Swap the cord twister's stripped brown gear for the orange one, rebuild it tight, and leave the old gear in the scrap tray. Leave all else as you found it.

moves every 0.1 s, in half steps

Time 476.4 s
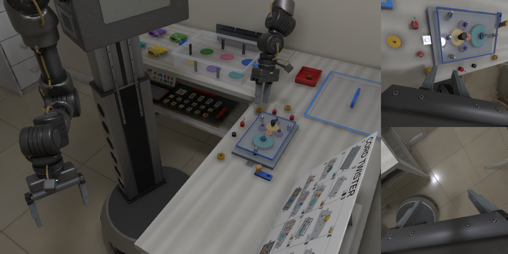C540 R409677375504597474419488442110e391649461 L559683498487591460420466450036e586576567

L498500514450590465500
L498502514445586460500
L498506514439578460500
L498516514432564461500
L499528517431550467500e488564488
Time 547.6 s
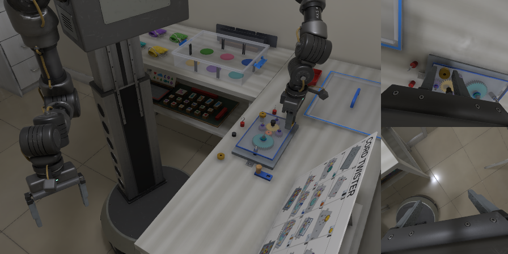C540 R409677375504597474419487442110e390649461 L580689472500600500448500415037e593584521

L500500500502366501500
L500500500502366501500
L500500500500366500500
L500500500500366500500
L498500499500366500500e496512509
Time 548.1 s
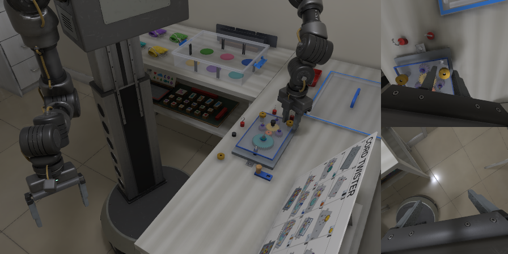C540 R409677375503597474419487442110e390649461 L580689472500600500563500423037e591589524

L500498500500366500500
L500498500500366500500
L500500500500366500500
L499500502500366500500
L500500500500366500500e494512504
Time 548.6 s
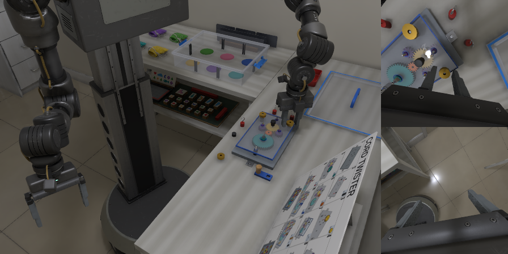C540 R409677375504597474419487442110e390649461 L580688472500600500597500523037e590593526

L500500500500366500500
L498500499500366500500
L498500499500374500463
L500500500500416500500
L500500500500462500500
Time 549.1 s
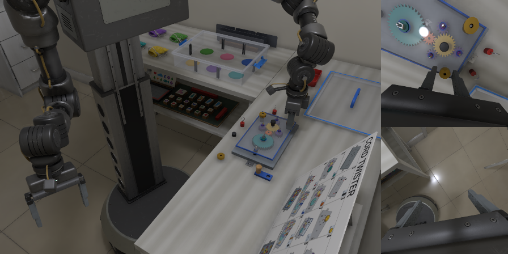C540 R409677375504597474419487442110e390649461 L580688472500600500536500593037e588596527

L500500500
hold
hold
L500500500500510500500
L500500500500550500500
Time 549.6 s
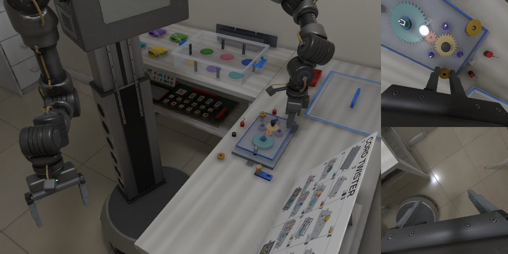C540 R409677375504597474419487442110e390649461 L580688472500600500532500595025e588596527

L500500500500596500500e510482493
L500500500500626500500
L500500500500632500500
L500500500500634500500
L500500500500634500500
